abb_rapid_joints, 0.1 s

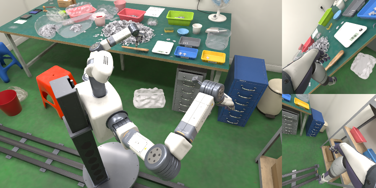R joints 4 118 24 99 112 -75 20, 466 -416 544, 0 0 -100, 100 0 0, 96, tips 15 -12 123, 21 106 124, 4 106 125, -13 107 122, -28 104 102. L joints 91 64 -70 76 51 -86 37, 619 567 378, -5 17 -98, -82 -57 -6, 66, tips 15 -7 124, 21 -88 126, 4 -88 125, -12 -88 122, -26 -86 110. Torso joints 466. Base. Camera -134 -759 1252, 36 62 -70, 85 -52 -3
T_ROB_R: MoveAbsJ [3.7,118.4,24.1,99.1,111.9,-74.8,20.0], vmax, fine, tool0;
T_ROB_R: g_MoveTo 96.0;
T_ROB_R: Set_thumb [15.0,-12.0,123.1];
T_ROB_R: Set_index [21.1,105.6,124.2];
T_ROB_R: Set_middle [4.0,106.3,125.3];
T_ROB_R: Set_ring [-12.5,106.7,121.6];
T_ROB_R: Set_little [-28.1,104.4,102.2];
T_ROB_L: MoveAbsJ [90.8,64.1,-70.2,75.6,51.2,-85.5,37.4], vmax, fine, tool0;
T_ROB_L: g_MoveTo 66.1;
T_ROB_L: Set_thumb [14.9,-6.5,124.1];
T_ROB_L: Set_index [20.9,-87.5,125.8];
T_ROB_L: Set_middle [4.1,-87.8,125.1];
T_ROB_L: Set_ring [-12.4,-88.1,121.6];
T_ROB_L: Set_little [-26.3,-86.1,110.0];
Set_torso [466.1];
Set_base [0.0,0.0,0.0];

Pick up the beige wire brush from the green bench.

T_ROB_R: MoveAbsJ [3.7,118.3,24.0,99.3,111.8,-74.7,20.1], vmax, fine, tool0;
T_ROB_L: MoveAbsJ [90.1,64.6,-71.5,67.2,49.7,-80.3,34.6], vmax, fine, tool0;
T_ROB_L: Set_thumb [15.5,-6.5,124.7];
T_ROB_L: Set_index [20.9,-87.7,125.8];
T_ROB_L: Set_middle [4.1,-87.9,125.2];
T_ROB_L: Set_ring [-12.4,-87.6,121.7];
T_ROB_L: Set_little [-27.2,-89.6,108.7];
Set_torso [467.6];
